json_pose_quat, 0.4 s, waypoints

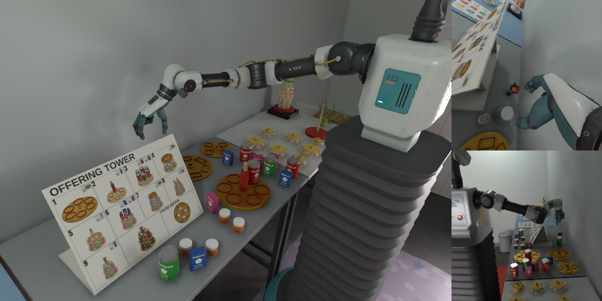R 455 -654 229, -1 0 -100, 97 -25 -1, 68, tips 15 5 125, 24 88 126, 6 88 125, -10 40 66, -22 40 60. Base. Camera 949 182 721, -63 -59 -50, -71 70 6
{"arm": {"position": [0.455, -0.654, 0.229], "rotation": [0.004, -0.791, -0.612, 0.001], "gripper": 0.068, "thumb": [0.015, 0.005, 0.125], "index": [0.024, 0.088, 0.126], "middle": [0.006, 0.088, 0.125], "ring": [-0.010, 0.040, 0.066], "little": [-0.022, 0.040, 0.060]}, "base": [0.000, 0.000, 0.000]}

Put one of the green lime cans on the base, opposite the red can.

{"arm": {"position": [0.446, -0.669, 0.072], "rotation": [0.004, -0.783, -0.622, 0.000], "thumb": [0.015, 0.006, 0.125], "index": [0.024, 0.088, 0.125], "little": [-0.022, 0.040, 0.059]}}
